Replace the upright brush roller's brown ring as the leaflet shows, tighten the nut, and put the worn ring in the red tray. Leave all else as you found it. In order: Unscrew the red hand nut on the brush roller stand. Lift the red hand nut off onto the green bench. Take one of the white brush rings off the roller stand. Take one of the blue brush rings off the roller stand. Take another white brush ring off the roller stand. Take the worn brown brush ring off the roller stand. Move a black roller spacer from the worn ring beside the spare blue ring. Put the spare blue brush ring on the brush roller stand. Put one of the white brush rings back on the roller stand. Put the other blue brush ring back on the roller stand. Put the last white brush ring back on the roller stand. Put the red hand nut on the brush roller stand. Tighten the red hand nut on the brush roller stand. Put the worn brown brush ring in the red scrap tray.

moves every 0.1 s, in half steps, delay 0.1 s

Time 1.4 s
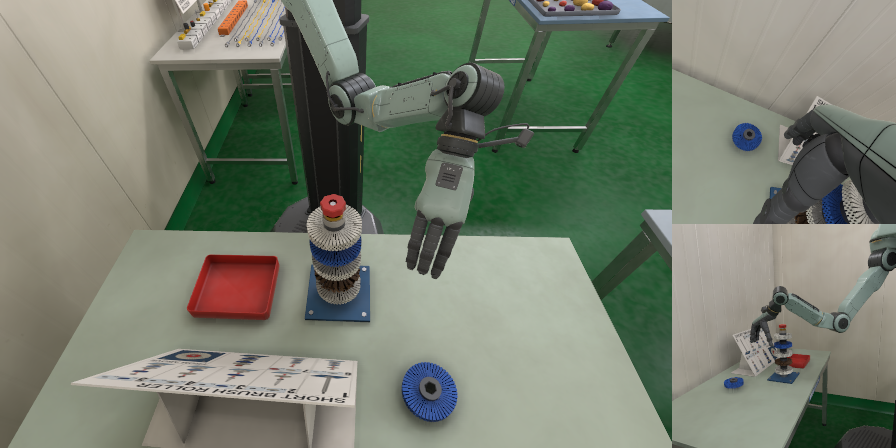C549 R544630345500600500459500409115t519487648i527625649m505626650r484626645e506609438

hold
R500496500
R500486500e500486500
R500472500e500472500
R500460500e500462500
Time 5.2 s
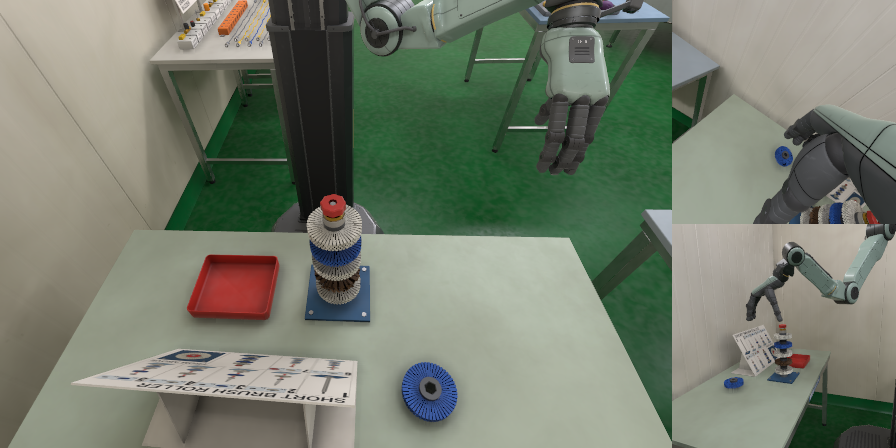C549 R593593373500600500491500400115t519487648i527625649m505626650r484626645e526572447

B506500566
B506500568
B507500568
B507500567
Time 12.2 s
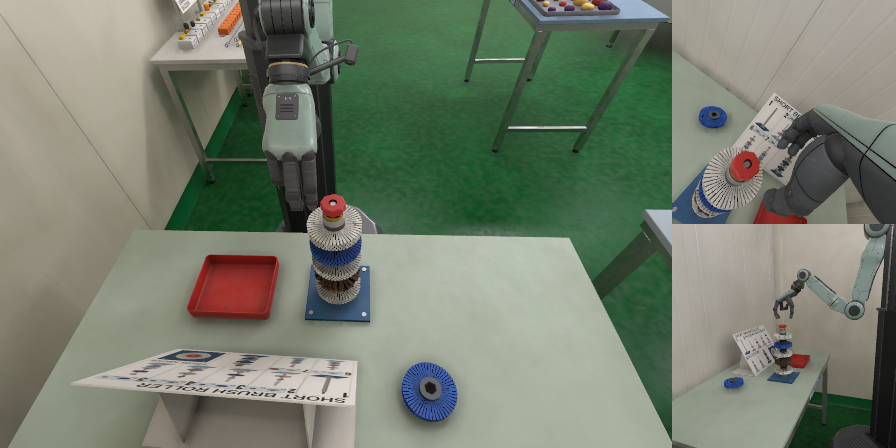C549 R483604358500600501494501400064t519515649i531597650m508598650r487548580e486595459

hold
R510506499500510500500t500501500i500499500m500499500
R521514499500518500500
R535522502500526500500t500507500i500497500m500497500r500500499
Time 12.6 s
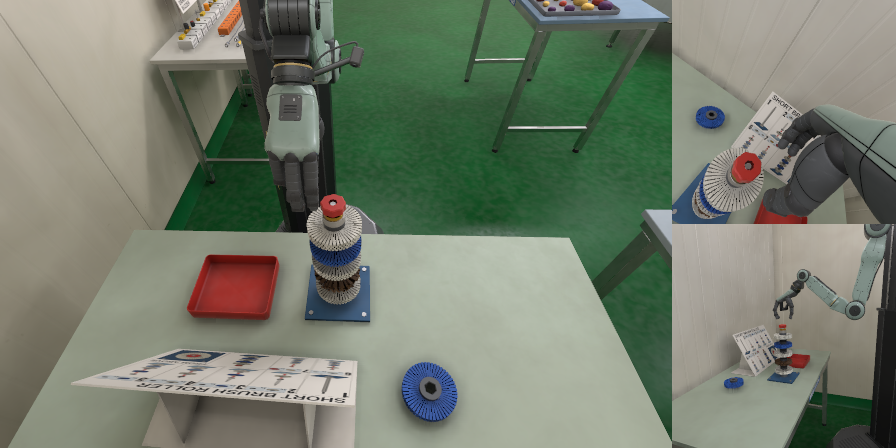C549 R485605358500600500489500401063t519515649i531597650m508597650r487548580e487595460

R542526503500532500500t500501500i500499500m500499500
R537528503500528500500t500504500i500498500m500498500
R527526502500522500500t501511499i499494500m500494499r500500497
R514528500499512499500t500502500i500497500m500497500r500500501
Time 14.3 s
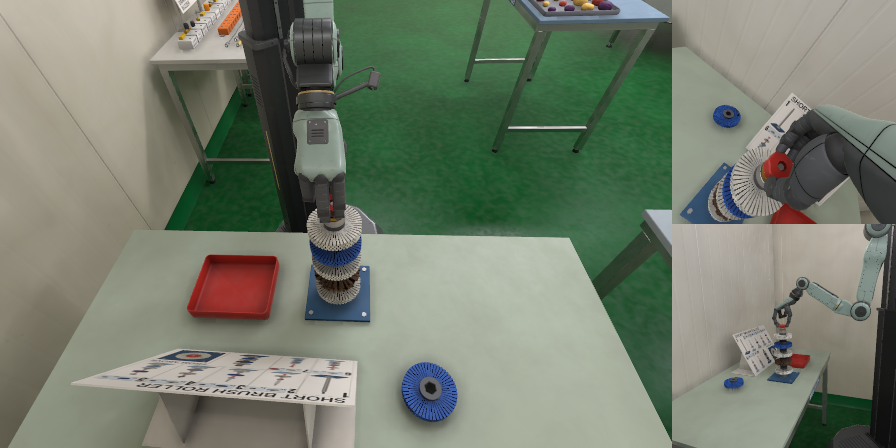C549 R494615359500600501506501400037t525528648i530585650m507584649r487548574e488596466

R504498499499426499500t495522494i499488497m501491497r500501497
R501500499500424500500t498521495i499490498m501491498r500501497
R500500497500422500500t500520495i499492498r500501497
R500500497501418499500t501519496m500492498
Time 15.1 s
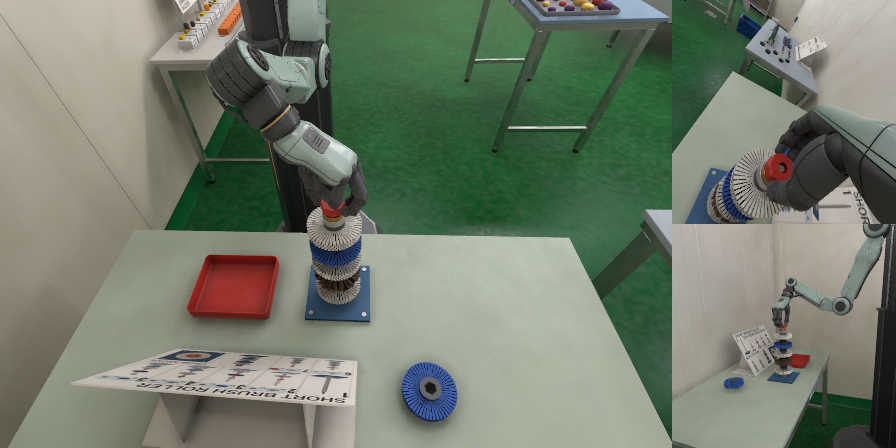C549 R494615359500600499596500472040t519525649i532584650m508585650r487550569e480589443

Ri500501500m500502500
Rt499500500i500501500m500502500
R501500501500500500500t499497499i500504500m500504500
Rt500493499i499508500m500507500r500499504
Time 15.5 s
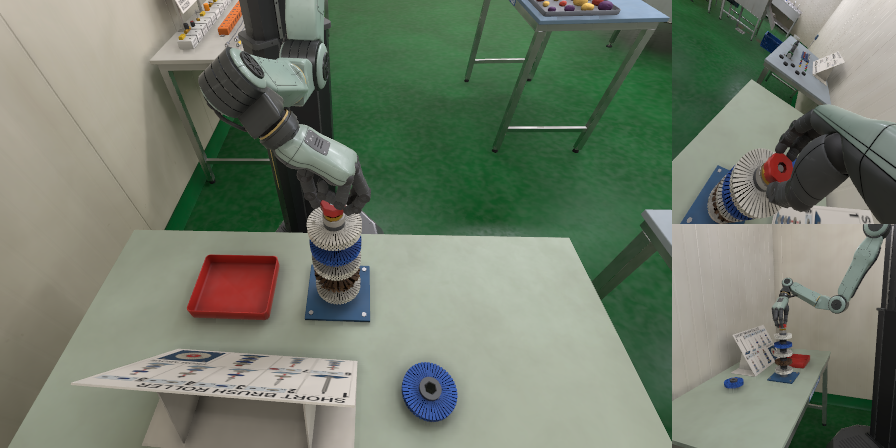C549 R494615359500600500598500482043t519524649i532586650m508587650r487549570e479587438

Rm500505500r500499506
Rt501497500m500503500r500499507
R500500500500516500500r500500505
R500500500500552500500t501501501r500500503
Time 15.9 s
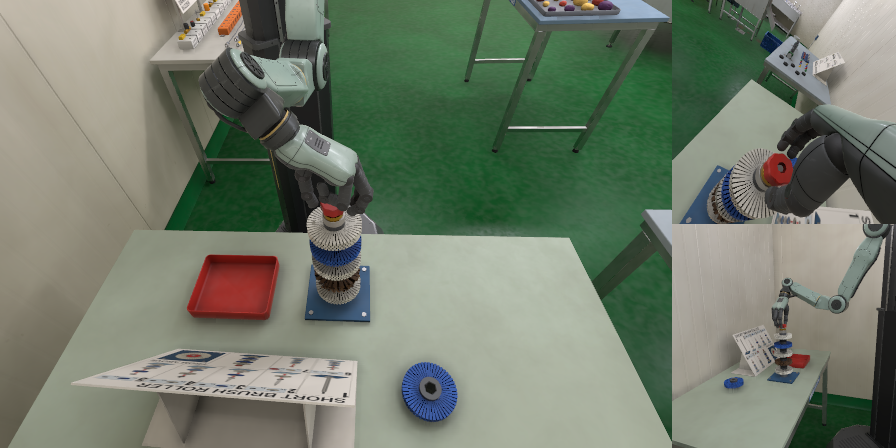C549 R494615358500600500598500481056t519518648i531593650m508593650r487548577e479587438

R500500503500582500500
R500500503500588500500r500500501
R501500501499584501500
R500502500499580501500
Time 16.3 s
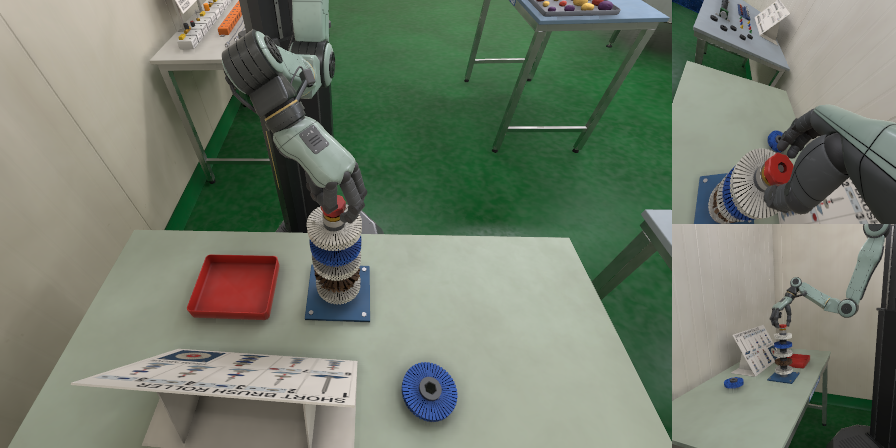C549 R494615358500600501571500430055t520519649i531593650m508593650r487548579e482592451

R500502500499576501500
R500500500499574501500
R500498500499572501500
R501500501499568501500
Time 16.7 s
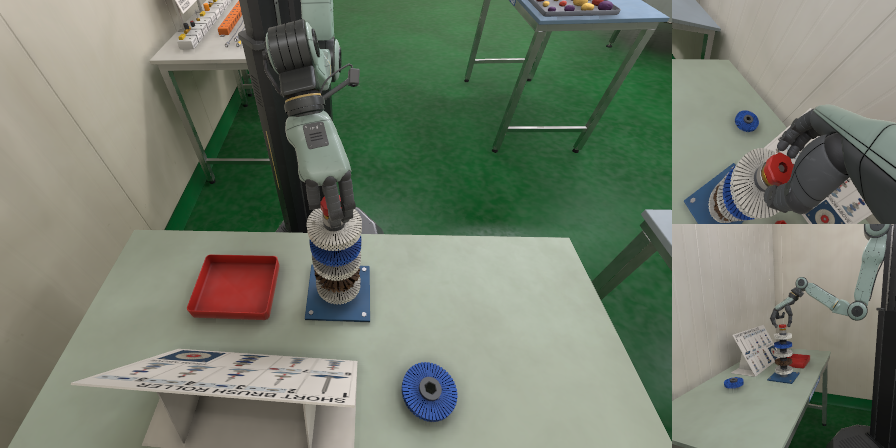C549 R494615358500600501520501402055t520519649i531593650m508593650r487548579e487595463

R501500501499568501500
R501500499499568501500
R500500497499568501500
R500502500501570501500
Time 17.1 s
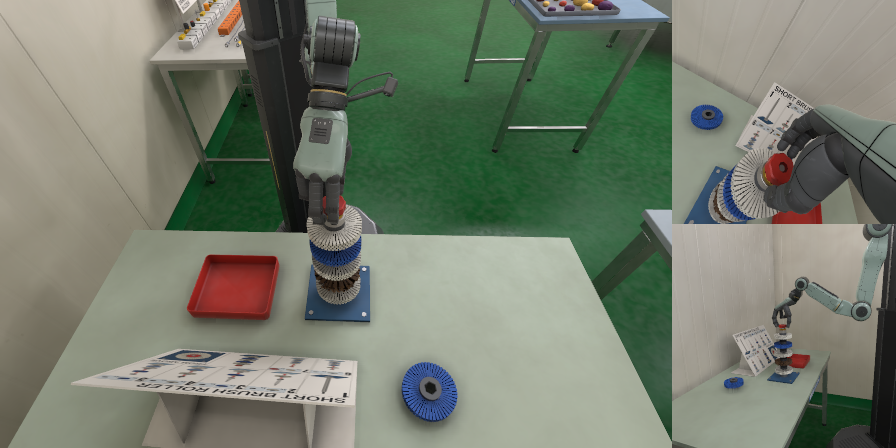C549 R494615359500600500468500405055t520519649i531593650m508593650r487548579e490596466

R500502500501574501500
R501500499501578501500t500501500i500499500m500499500
R501500499501582501500t500505500i500496500m500496500
R501500499501586501500t500508500i500492500m500492500
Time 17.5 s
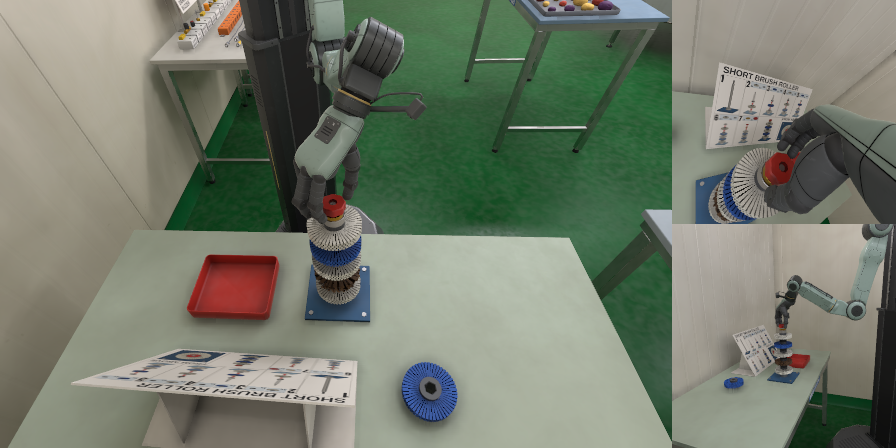C549 R494616359501600500421500438054t520519649i531593650m508593650r487548579e494594458

R501500499501566501500t500505500i500494500m500495500
R500498500501530501500t500505500i500496500m500495500
Rt500500499i500499500m500499500
Rt501515497i499494499m500493498r500500498
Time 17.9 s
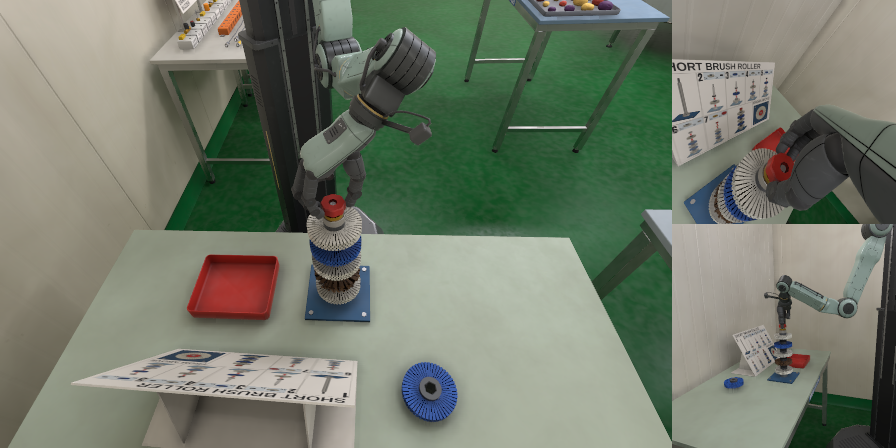C549 R494616358500600499404500472042t520525649i531586650m508586650r487548579e498591448

Rt502529492i499488497m500487495r500500496
R500500500501476499500t503535489i498484496m500484494
R500500500501438499500t502531490i498486496m500486495r500500496
R500500500500418500500t502528492i498486497m500486496r500500497
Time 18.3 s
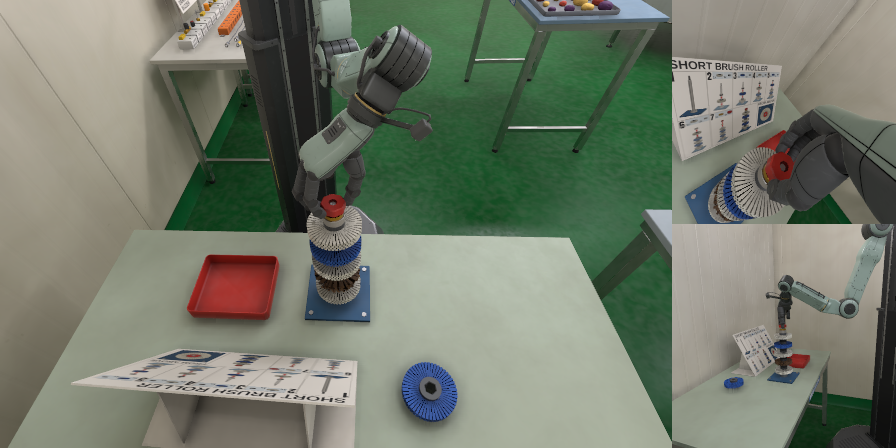C549 R494616358500600501409500459037t520528648i531584649m508585649r487548576e498591449

R500500500497418500500r500500497
R499500499499422499500t502524494i499488498m500488497r500501497
R499500499500428500500t501522495i499490498m500489497r500501497
R500500500499430499500t501520495i499491498m500491497r500501497
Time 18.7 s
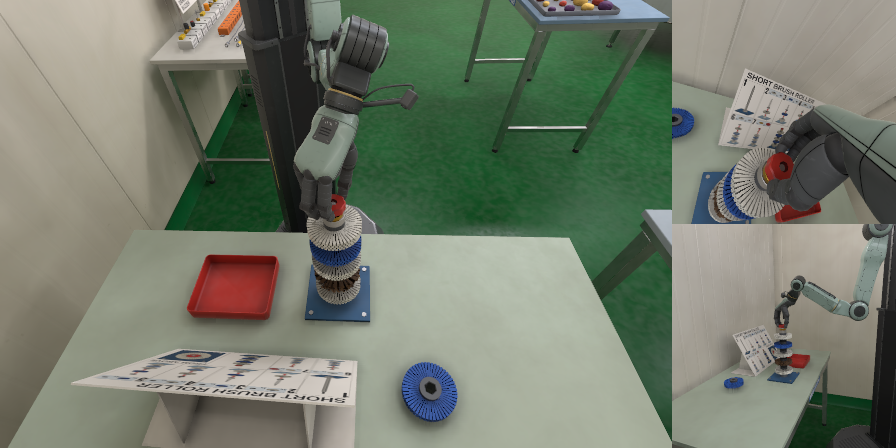C549 R494616359500600501450500414037t520527649i531584650m508584650r487549571e492595462

R500500500499432499500t501518496i499492498m500492497r500501497
R500500500499432499500t501517497i499493499m500493498
R500500500500432500500t500516497r500502499
R500500500500432500500i499494499
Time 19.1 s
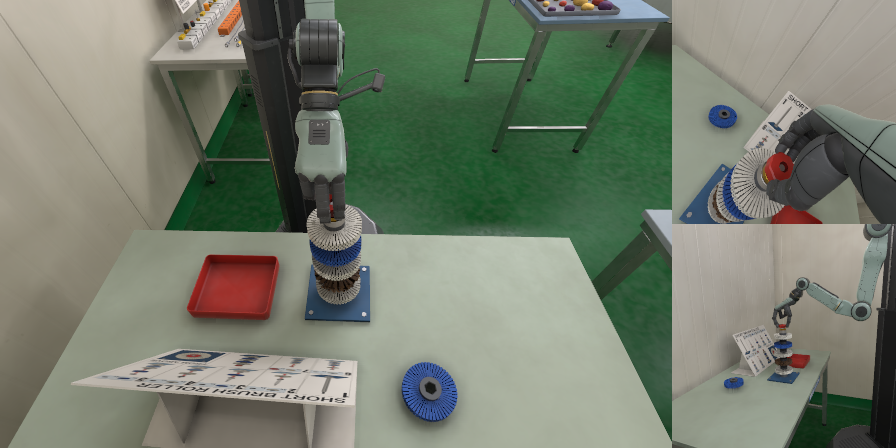C549 R494615359500600500500500400038t520527649i531584650m508585650r487550568e489596466

R499500499501430499500t500515497
R499500499501428499500t501514497m500493498
R501502499500426500500m500494498
R501502499500422500500t500513497
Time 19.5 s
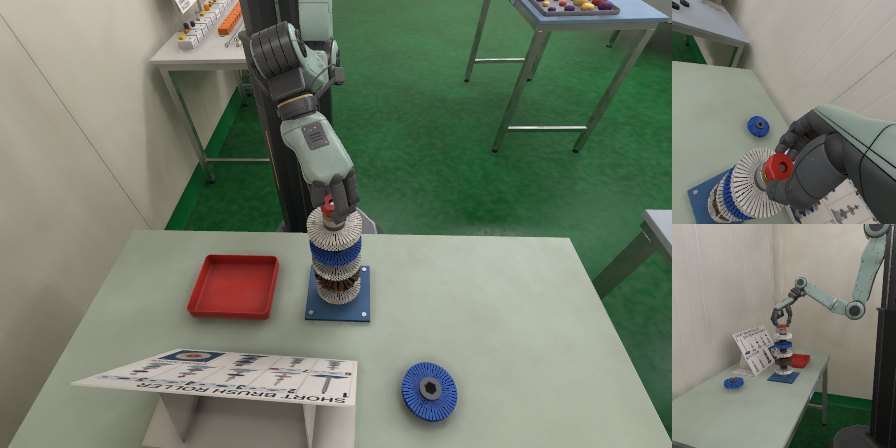C549 R494615359500600500552500415038t520527649i531584650m508585650r487552568e486595460

R500500500501418499500t500511498i499496499m500495499
R501500499503412500500t500504500i500498500m500498500
R501500499503410500500t501500500i500501500m500501500
R500500500503438500500t499500500
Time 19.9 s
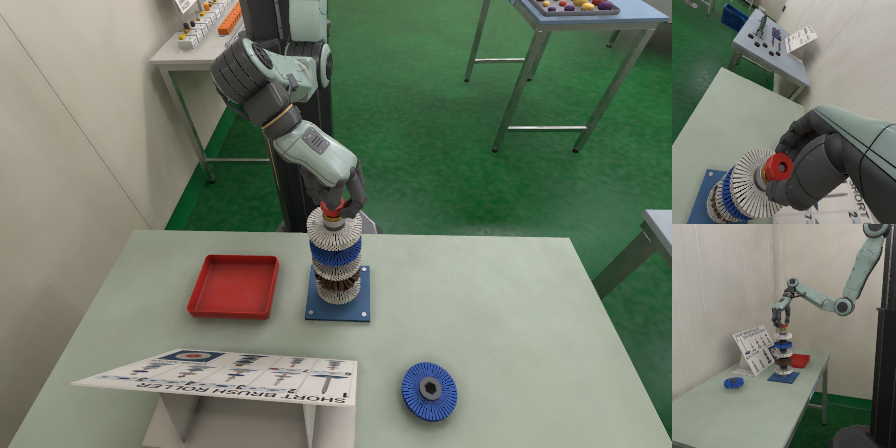C549 R494615359500600499593500464040t521525649i531584650m508584650r487552568e481591446

R500500500503480500500t499500500i500501500m500501500
R501500501501530501500t499500500i500501500m500501500
R501500501500572500500t499498500i500503500m500503500
R500500503500586500500t500494499i500507500m500506500r500499503
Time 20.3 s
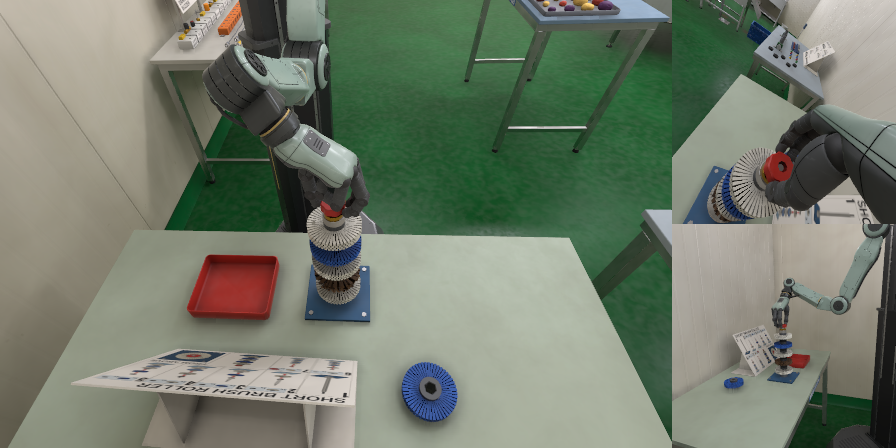C549 R494615358500600500593500465043t520524649i531586650m508586650r487552568e480589441

R500500503500586500500t500493499i500507500m500506500r500499506
R501502501500584500500t500496500r500499506
R501502499499578501500t500499500m500502500r500499506
R500500500499574501500t500501500r500498505
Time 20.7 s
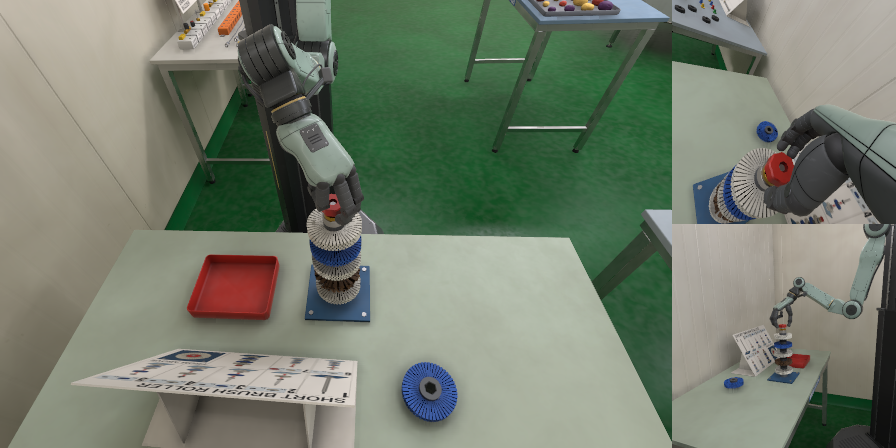C549 R494616359500600501553500415056t520518649i531593650m508593650r487550574e484594457

R501500501499572501500r500498504
R501500501499572501500r500499503
R500500500499570501500
R500500500499568501500
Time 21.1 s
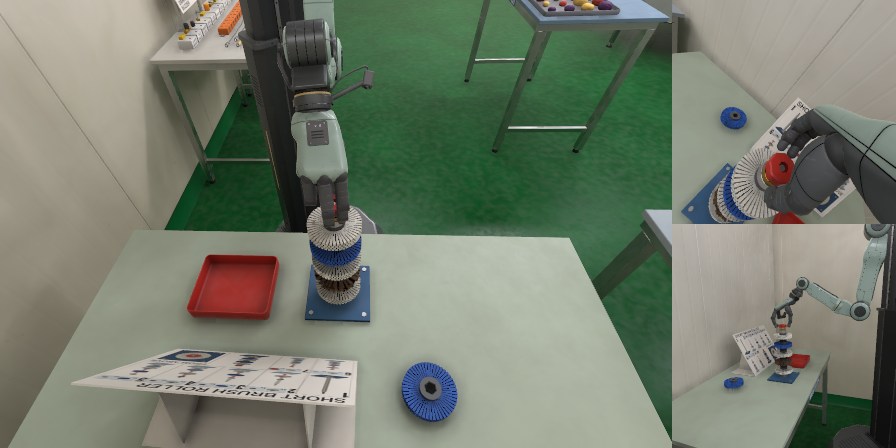C549 R494615359500600500501500400056t520518648i531594650m508593650r487548579e488596465

R500500500500568500500
R500500500501570501500
R501500499501572501500
R501500499500576503500
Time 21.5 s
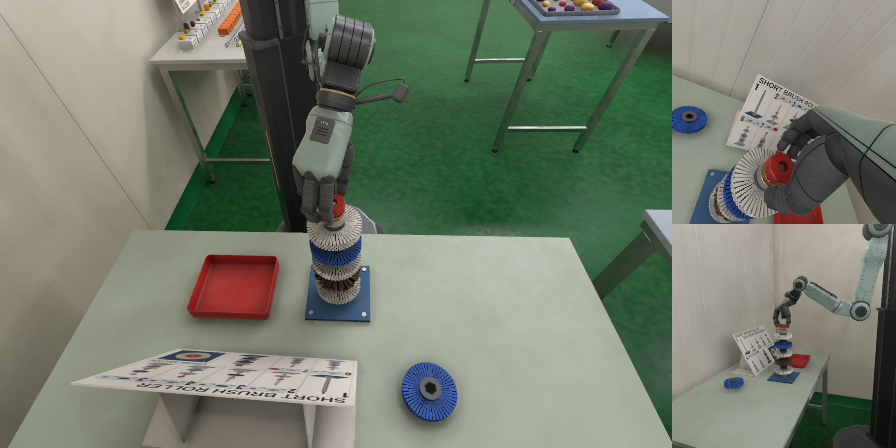C549 R494615359501600500450500413056t520518648i531594650m508593650r487548580e491596464

R501500499501580501500t500503500i500497500m500497500
R501500499501586501500t500506500i500493500m500493500
R500498500501580501500t500509500i500490500m500495500
R500498500501548501500t500504500i500494500m500495500
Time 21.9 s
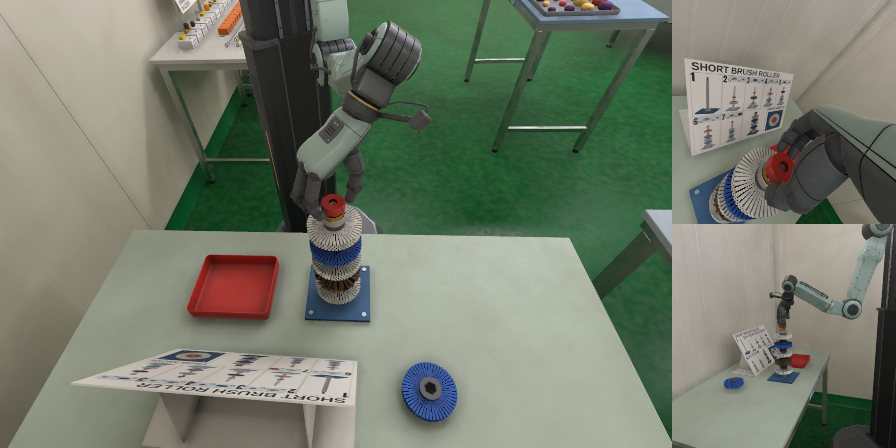C549 R494616359500600499409500459047t520522649i531589650m508588650r487548580e496593453

Rt500503500i500496500m500495500
Rt500506499i499496499m500496499r500500499
Rt502521495i498489497m500490496r500500497
R501500501500492500500t503534490i498484495m499485494r500500496
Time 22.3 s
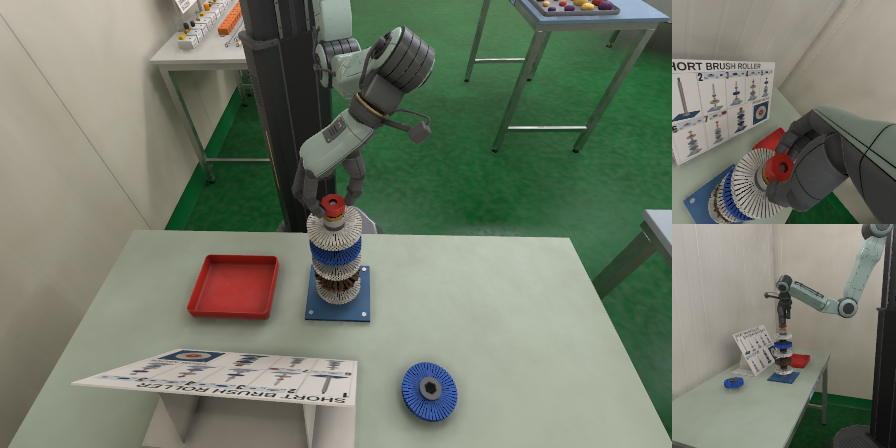C549 R494615358500600500404500472040t520526649i531584650m508585650r487548579e498591447

R501500501500458500500t502530491i498485496m500487495r500500496
R499498501500426500500t502529492i498485496m500486495r500500496
R499498501500416500500t502527493i498485497m500487496r500500497
R499500501500418500500t502525493i498486497m500488496r500500497
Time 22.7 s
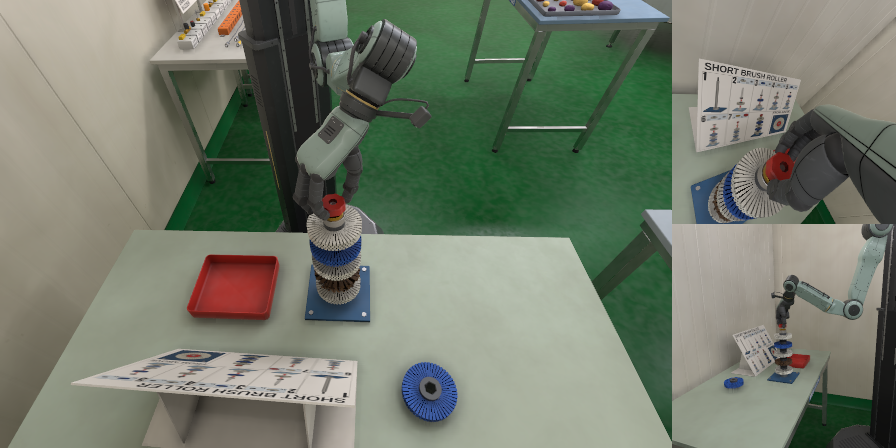C549 R494615359500600500422500438037t520527648i531583650m508585649r487548574e495593455

R500500500499422499500t501523494i498487497m500489497r500501497
R499500501499428499500t500520495i498489497m500490497r500501497
R499500501499430499500t500518496i499490498m500491498r500501497
R500500500499432499500t500517497m500492498r500501498
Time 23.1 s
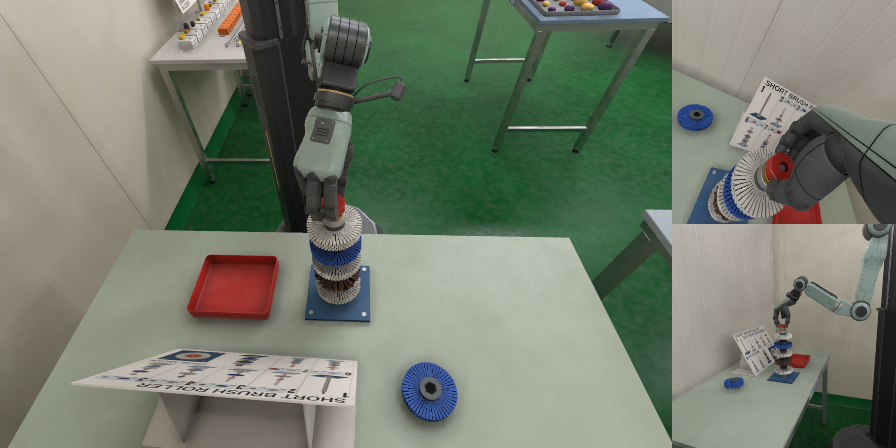C549 R494615359500600501469500405038t520527648i531583650m508585650r487549570e490596465

R500500500500432500500t500516497i499491498r500501498
R500500500500432500500t500515497r500502499
R500500500499430499500i499492498m500493498
R500500500500428497500t500514497
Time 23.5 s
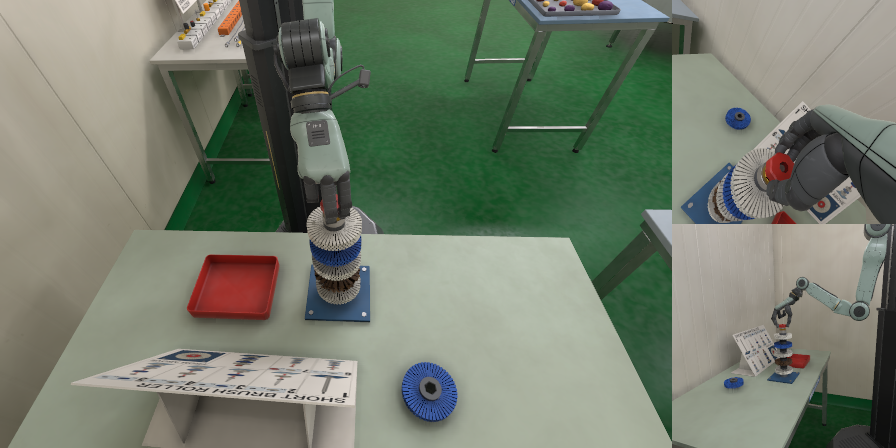C549 R494615359499600500521500402038t520527649i531583650m508585650r487551568e488596465

R499500499501426499500i499493498m500494498
R499500499500424500500
R499500499500420500500t501515497m500493498
R499500499501416499500t500508499i499496500m500497499
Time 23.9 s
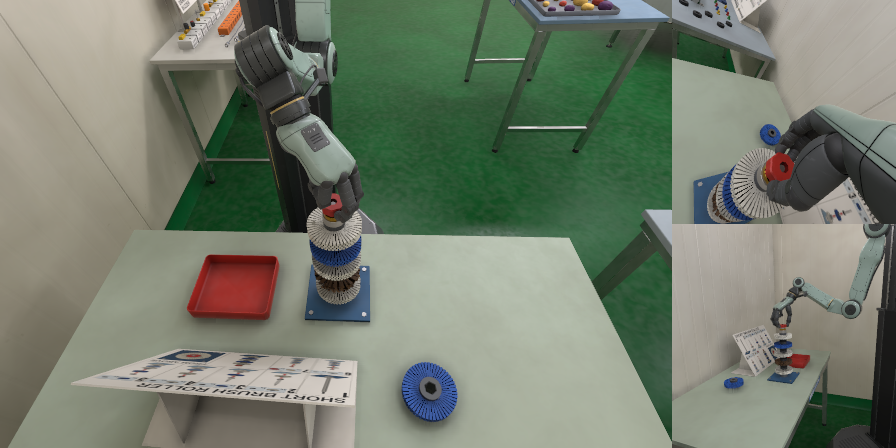C549 R494615359499600499572500430038t520527649i531583650m508585650r487552568e484594456

R499500499503410500500t499500500i500500501m500500501
R499500499503424500500t500499500i500501500m500501500
R501500499501462499500
R501500501501508499500t500499499i500500499m500501499
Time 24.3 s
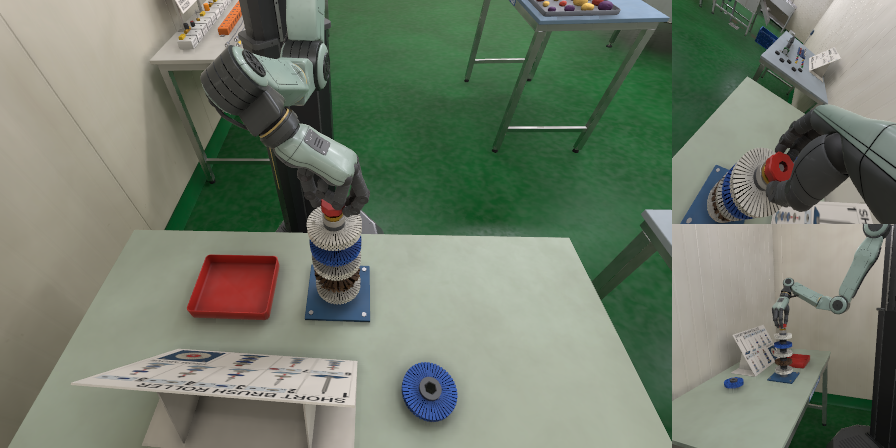C549 R494615358500600499598500481042t520525649i532585650m508586650r487552568e480588439

R500498503503556500500t499500500i500501500m500502500
R500500503501584501500t499496500i500505500m500505500r500500501
R501500501500588500500t500494500i499509500m500507500r500498505
R503500500500584500500t500496500r500497508
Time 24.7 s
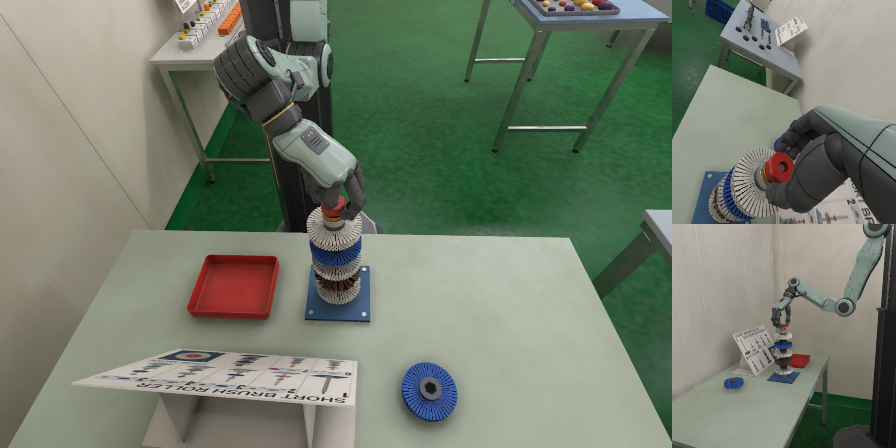C549 R494615359500600501581501441048t519522649i531588650m508589650r487552568e481591447

R500500500499580501500i500503500r500497508
R500500500499576501500r500499506
R500500500499574501500i500499500
R500500500499572501500r500500502
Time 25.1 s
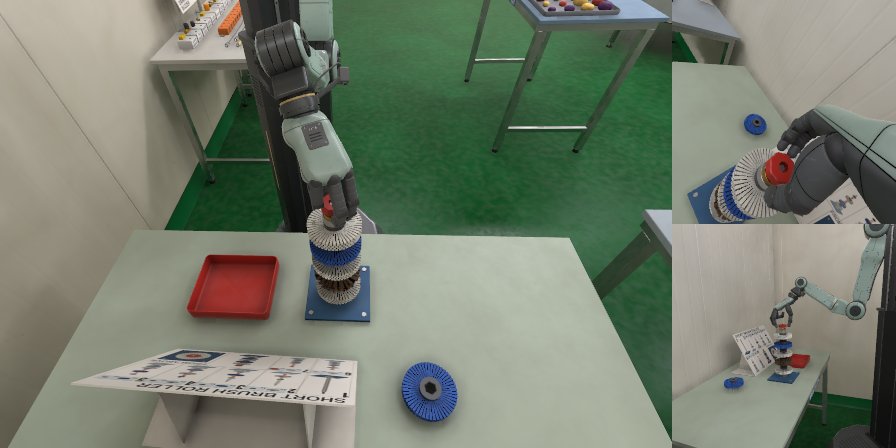C549 R494615359500600501533501406055t519519649i531593650m508594650r487548578e486595461

R500500500499570501500
R500500500499570501500
R501500499499568501500
R501500499499568501500
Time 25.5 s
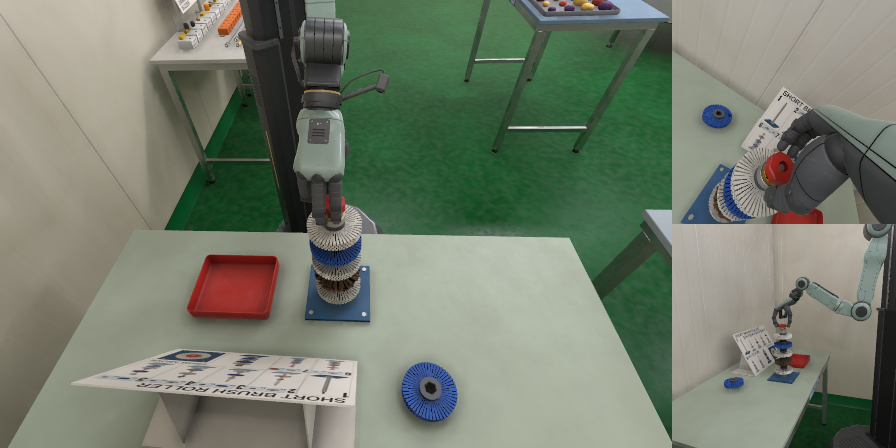C549 R494615359501600500480500402055t519519649i531593650m508594650r487548579e489596466

R500500500501570501500
R500500500501574501500
R501500499501578501500t500501500i500499500m501499500
R501500499501584501500t500505500i500495500m501495500
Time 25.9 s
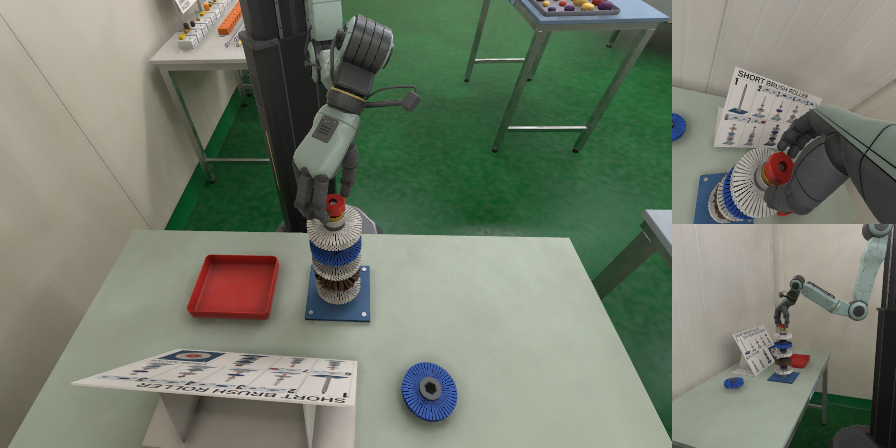C549 R494615359501600500431500427055t519519649i531593650m508594650r487548579e492595461

R501500499501588501500t500508500i500492500m500492500
R501500499501562501500t500505500i500495500m500495500
R500498500501526501500t500504500i500495500m500495500
Rt500501500i500499500m500499500
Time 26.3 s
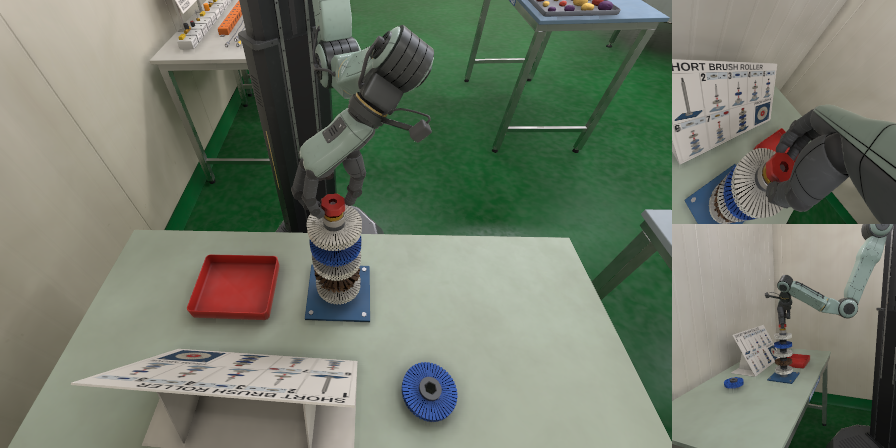C549 R494615358500600499404500472043t519525649i531586650m508587650r487548579e498591448

Rt501516497i499492499m500492498r500501498
Rt503530491i498486496m499486495r500500496
Rt503534489i498484495m499484494
R500500500500488500500t502531491i498484496m499485495r500500497
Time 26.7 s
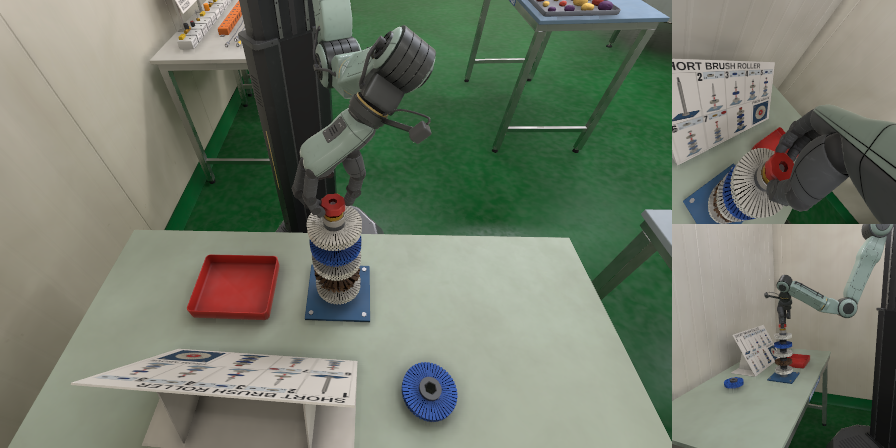C549 R494615359500600500404500472038t520527648i531584650m508585649r487549576e499591447

R500498500500454500500t502528493i498485497m500486496r500500497
R500498500500424500500t502526493i499486497r500500497
R500500500500416500500t502524494i499488497m500488496r500501497
R500500500499418499500t501520495i499490498m500490497r500501497
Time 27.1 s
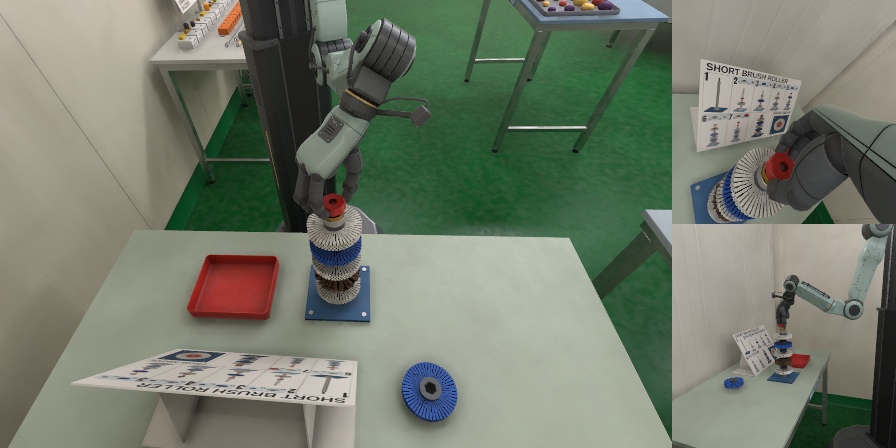C549 R494615359500600500423500436038t520527648i531583650m508585650r487548573e495593455

R500500500499424499500t500518496i498491498m500491497r500501497
R500500500499428499500t500516497i499492499m500492498r500501497
R500500500499430499500t500515497i499492498
R500500500500430500500i499493498m500493498r499501498
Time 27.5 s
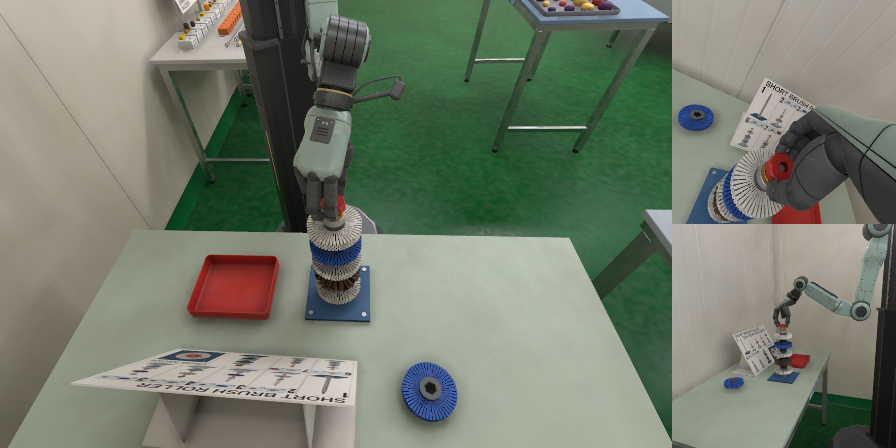C549 R494615359500600500470500405038t519526649i531583650m508585650r487550569e490596465

R500500500500432500500t500515497r499502499
R500500500499432499500
R500500500500430497500t501517497i499492499m500492498
R500500500501428499500t501518496
